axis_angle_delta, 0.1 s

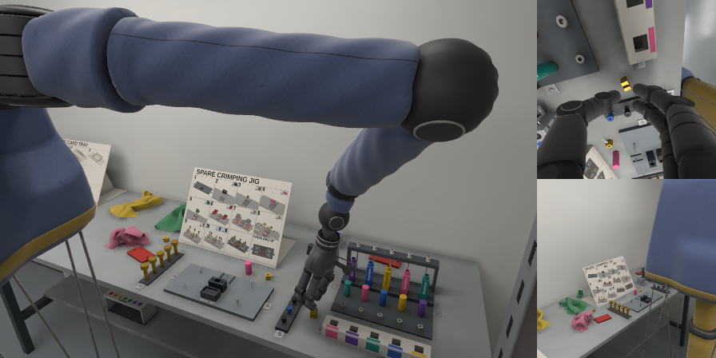R 470 -556 864, -6 16 -99, -95 30 10, 18, tips 0 -21 176, 15 19 178, -15 20 178. Base. Camera -276 -783 1543, 83 40 -38, 42 -91 -3

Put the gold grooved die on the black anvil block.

position: -0.1 0.3 -1.4; rotation: 0.35 -0.40 -0.85 1.3; gripper: 1.9; thumb: 0.0 0.0 0.0; index: 0.0 0.0 0.0; middle: 0.0 0.0 0.0
base: 0.0 0.0 0.0
